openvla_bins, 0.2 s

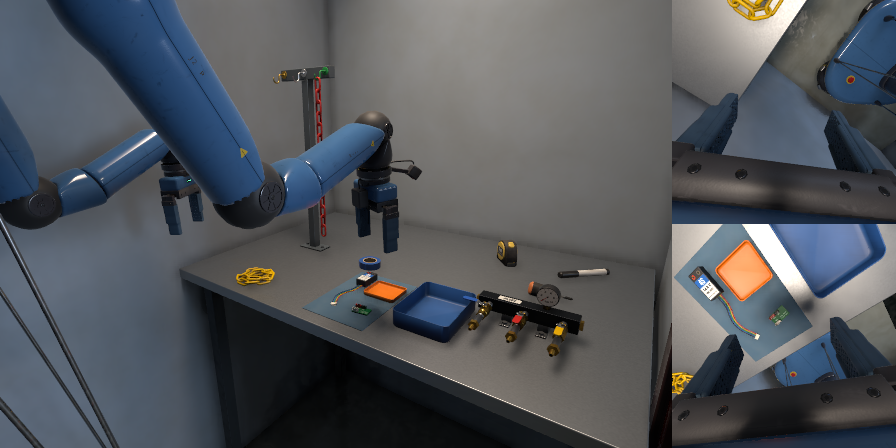R 86 30 837, 7 94 35, 44 28 -85, 94. L -373 -3 991, 6 95 31, -19 31 -93, 94. Base. Camera 457, -3 -96 -29

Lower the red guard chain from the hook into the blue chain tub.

128 128 128 128 128 128 255 128 128 128 128 128 128 255 128 128 128
